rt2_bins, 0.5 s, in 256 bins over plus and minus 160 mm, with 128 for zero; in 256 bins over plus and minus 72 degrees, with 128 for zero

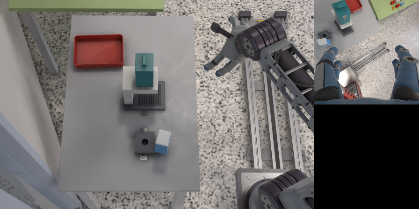R 472 -382 1236, 17 -43 -89, -44 -84 32, 126, tips 18 -74 147, 18 74 147, -18 74 147, -18 -74 147. Base. Camera 671 218 2292, -1 -37 -93, -100 -1 1

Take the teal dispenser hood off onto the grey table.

0 128 128 128 128 128 128 0 128 128 128 128 128 128 128 128 128 128 128 128 127 189 128
